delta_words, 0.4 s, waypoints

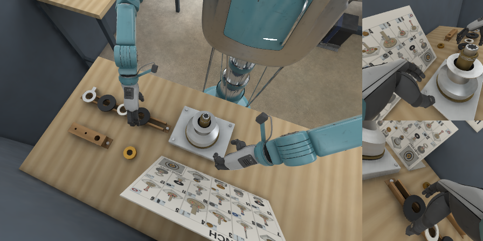R -192 662 297, 0 100 0, -13 0 -99, 92, tips 15 -7 124, 21 100 125, 4 100 125. L 125 603 127, -15 87 47, 77 -20 61, 54, tips 15 -12 124, 21 -81 125, 4 -81 126. Base. Camera 725, -3 93 36, 100 4 0

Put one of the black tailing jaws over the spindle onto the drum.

R down 27 near 8 close 1t500500500i500499501m500499501 L right 0 tipaway 0 open 1t500500500i500500500m500501500 B500500500
